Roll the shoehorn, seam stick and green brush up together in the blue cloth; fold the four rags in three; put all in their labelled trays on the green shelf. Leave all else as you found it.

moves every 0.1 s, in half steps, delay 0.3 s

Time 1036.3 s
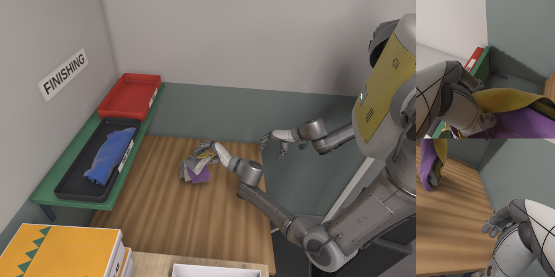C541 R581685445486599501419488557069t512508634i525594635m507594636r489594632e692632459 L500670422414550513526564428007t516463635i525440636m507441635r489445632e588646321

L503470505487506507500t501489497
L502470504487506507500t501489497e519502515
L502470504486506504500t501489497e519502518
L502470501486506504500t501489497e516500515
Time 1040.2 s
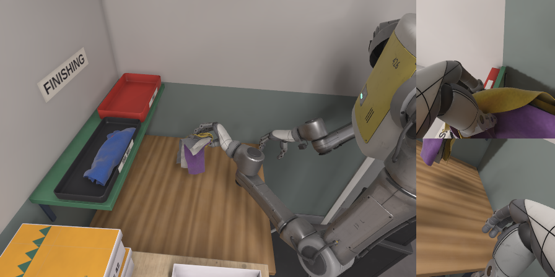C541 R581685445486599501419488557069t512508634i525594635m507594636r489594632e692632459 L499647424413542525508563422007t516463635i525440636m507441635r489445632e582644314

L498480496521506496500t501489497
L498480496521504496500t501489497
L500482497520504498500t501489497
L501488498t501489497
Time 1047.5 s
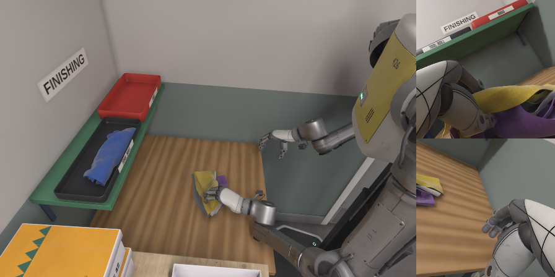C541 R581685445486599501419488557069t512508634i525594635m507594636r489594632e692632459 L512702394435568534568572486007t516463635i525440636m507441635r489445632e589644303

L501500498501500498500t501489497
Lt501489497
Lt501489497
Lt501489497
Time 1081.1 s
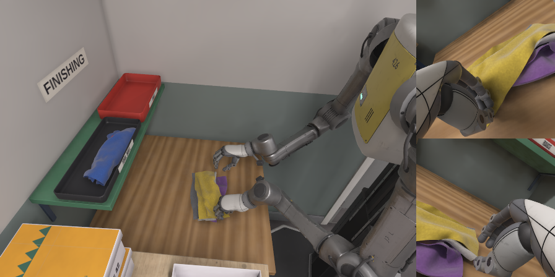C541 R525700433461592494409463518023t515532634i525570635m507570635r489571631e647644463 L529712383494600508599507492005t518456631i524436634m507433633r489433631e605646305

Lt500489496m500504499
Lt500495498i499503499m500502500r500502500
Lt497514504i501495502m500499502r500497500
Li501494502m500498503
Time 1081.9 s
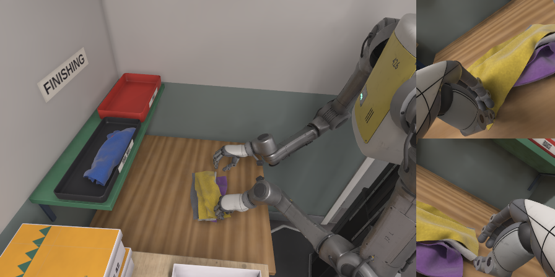C541 R525700433461592494409463518023t515532634i525570635m507570635r489571631e647643463 L529712383494600508599507492003t518456632i524438634m507436634r489435631e605646305

Lt498511503m500495502
L502502497499500502500t498513503i500497500m500493502r500499500
L501496496501500506500t497515503m500493502
L499492494501500508500t497515502i500499499m500493501r500498500
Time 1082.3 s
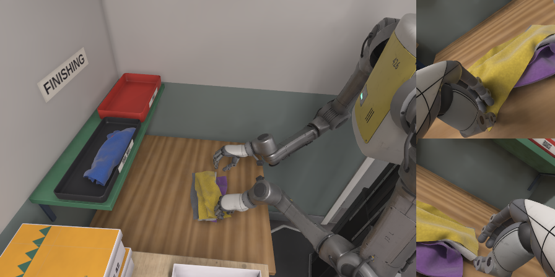C541 R525700433461592494409463518023t515532634i525570635m507570635r489571631e647643463 L529712383494600508599507492009t517460633i525433636m506437635r489434631e605646305

L499492494501500511500t498512500m500498499r500498500
L498494496t499507500m500501499r500498500
L497496498t500499499i500498500m500500499r500497500
L496496499500500497500t501495499i500497500m500498499r500496500
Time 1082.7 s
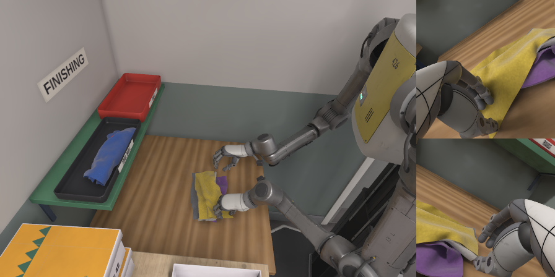C541 R525700433461592494409463518023t515532634i525570635m507570635r489571631e647644463 L529710383490599508599511492027t515473636i525431636m506429637r489432631e605646304

L497498500i500497500r500496500
L498500499501500496500m500498500
hold
L501502498
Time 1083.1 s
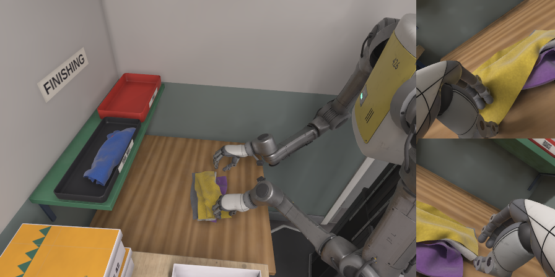C541 R525700433461592494409463518023t515532634i525570635m507570635r489571631e647644463 L528710382489599508599512492029t515474635i525428635m506428635r489428631e606646304

L503506500498500499500
L500510500
L500510500500500497500
L501512498
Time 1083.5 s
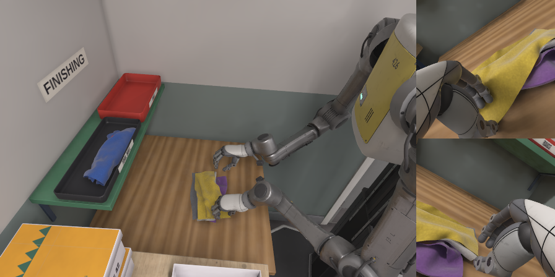C541 R525700433461592494409463518023t515532634i525570635m507570635r489571631e647643463 L527710382490599508599510492029t515472634i525427635m506427635r489426632e605646304

hold
hold
hold
L501510498500498503500i499501500r500503500
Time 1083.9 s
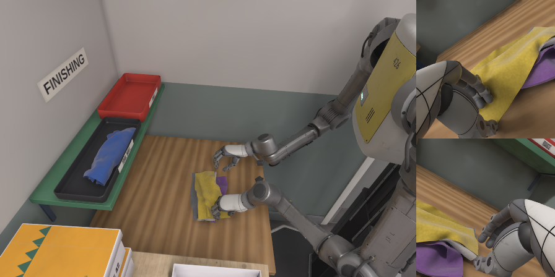C541 R525700433461592494409463518023t515532634i525570635m507570635r489571631e647643463 L528711382492599508599508492028t515471634i525427635m506427635r489426632e604646305

L503510500501500506500t500493499i499505499m500502499r500506500
L503510500501500508500t501485497i499509498m500505499
L502510497501500508500t502480494i499511497m500506498
L502508497501500508500t501485495i499508497m500506498r500503500
L502504497501500508500t500491497i500506498m500505499r500503500
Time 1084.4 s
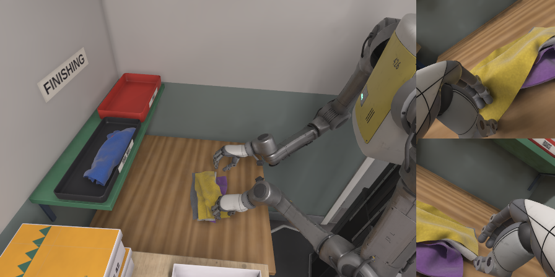C541 R525700433461592494409463518023t515532634i525570635m507570635r489571631e646644463 L528711383491599508599509492026t515470634i525429635m506427635r489429632e605646305

L504500498501500508500t499496499r500503500
L504500498501500508500t499497499i500503500r500502500
L503500500502500507500t499496499i499504500m500503500r500503500
L503500500501500506500t499495499m500503500
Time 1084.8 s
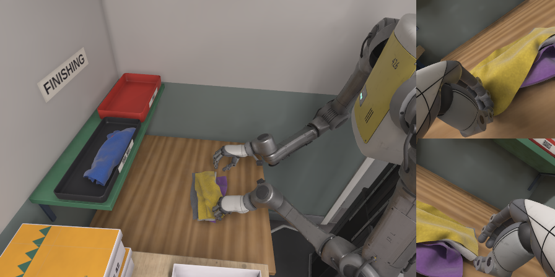C541 R525700433461592494409463518023t515532634i525570635m507570635r489571631e647644463 L527713382485599508598515492000t519451629i524440632m507435633r489434632e606646305

L503500500501500506500t499495499i499505499m500503500r500503500
L503502500501500506500t499493498i500506498m500504499r500503500
L501502498501500506500t499493498i500506498r500503500
L502500497501500506500t500493497i499507498m500504499
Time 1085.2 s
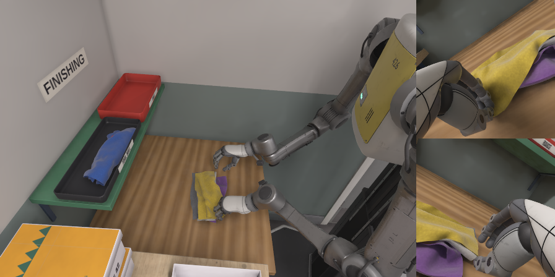C541 R525700433461592494409463518023t515532634i525570635m507570635r489571631e647644463 L528712382481598509598520492000t519451629i524440633m507437634r489437632e608646304

Lt500492497r500502500
L503502500500500503500t500492497m500505499
L503502500500500503500t500492497i499507497
Lt500491497i499508497r500501500
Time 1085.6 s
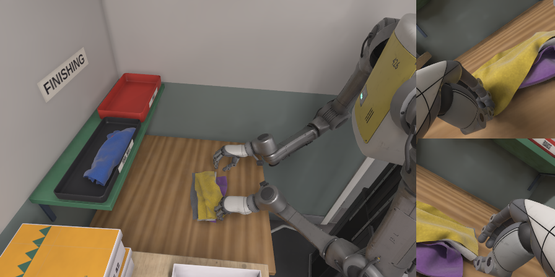C541 R525700433461592494409463518023t515532634i525570635m507570635r489571631e647644463 L528712382477597509597524492000t519450630i524441634m507438634r489441632e608646304

L501502498502500501500t500491497
Lt500491497
Lt500491496m499505498r500501500
Lt500490496i499510497
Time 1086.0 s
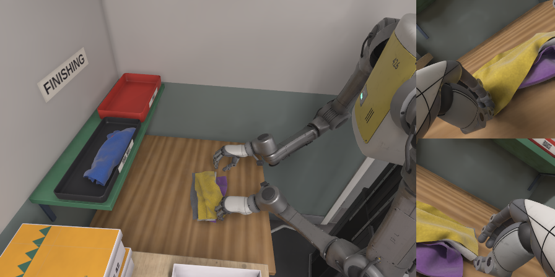C541 R525700433461592494409463518023t515532634i525570635m507570635r489571631e647643463 L528712382475596509596526492000t519450630i524441634m507439634r489442632e609646304

Lt500490496
Lt500491496
Lt500490496i498510496m500506499r500501500
L504498498t500490496e494500498
L504494498499498502500t500490496
L501490498t500489496r500501500
L501488498t500489496i498510496m500505498
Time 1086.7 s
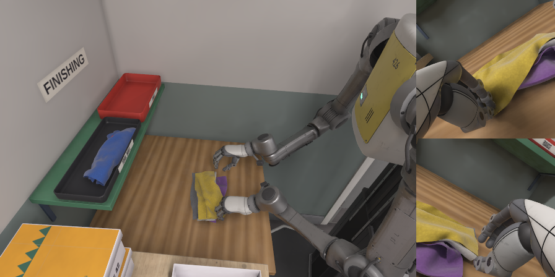C541 R525700433461592494409463518023t515532634i525570635m507570635r489571631e647644463 L527712383475596509596526492000t519450631i525441635m506440634r489444632e609646304

L501486498502500501500t500489495r500501500
L501482498500500503500t500488495i497511496m500505498r500501500
L501482498502500504500t500488495
L500480500502500507500t500489495r500501500
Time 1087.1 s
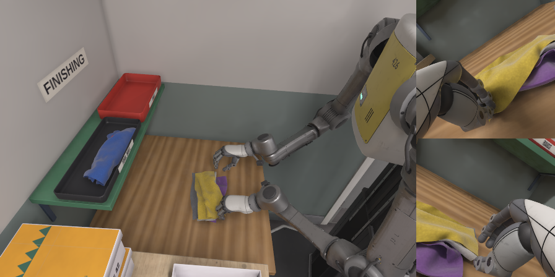C541 R525700433461592494409463518023t515532634i525570635m507570635r489571631e647644463 L528710382474596509596527493000t519450631i525441635m506442635r489445632e609646304

L500478500502502507500t500489495i498513495m500503499
L500476500502502507500t500488495r500501500
L501476498502500507500t500488495r500499500
L501476498t500488495
